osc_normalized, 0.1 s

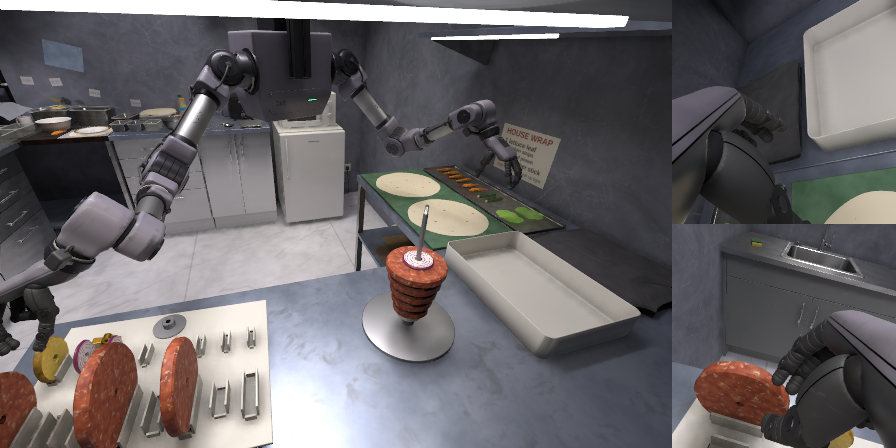R 460 -763 181, 30 -28 -91, -51 -85 10, 27, tips 15 26 124, 22 68 125, 5 68 125, -11 40 66, -27 37 59. L 592 424 207, 0 0 -100, -100 0 0, 96, tips 15 12 123, 26 -105 124, 5 -106 125, -16 -106 122, -40 -102 103. Base. Camera 1020 -592 590, -67 55 -50, 63 78 1

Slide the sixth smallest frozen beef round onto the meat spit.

[-0.028, -0.079, -0.017, -0.040, 0.017, 0.008, 0.44, 0.000, 0.000, 0.000, 0.000, 0.000, 0.000, 0.000, 0.000, 0.000, 0.000, 0.000, 0.000, 0.000, 0.000, 0.000, 0.000, 0.000, 0.000, 0.000, 0.000, 0.000, -1.00, 0.000, 0.000, 0.000, 0.000, 0.000, 0.000, 0.000, 0.000, 0.000, 0.000, 0.000, 0.000, 0.000, 0.000, 0.000, 0.000, 0.000, 0.000]
